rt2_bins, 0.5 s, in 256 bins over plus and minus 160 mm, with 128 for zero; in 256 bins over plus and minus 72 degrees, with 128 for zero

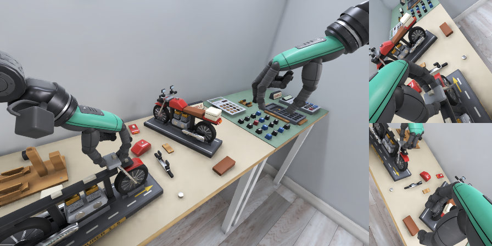R 466 -301 291, 0 1 -100, 57 82 0, 42, tips 15 18 124, 24 75 125, 6 75 125, -10 40 66, -21 39 59. L 502 51 161, 0 1 -100, -48 88 1, 21, tips 14 -29 124, 25 -64 125, 7 -65 125, -10 -43 56, -22 -42 51. Base. Camera 215 -24 429, 81 -24 -54, -24 -97 7

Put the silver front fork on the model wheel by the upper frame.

0 128 128 128 128 128 128 144 128 128 128 128 128 128 128 128 128 128 128 128 128 128 128 128 128 121 128 128 128 240 128 128 128 128 128 128 128 128 128 128 128 128 128 128 128 128 128 128
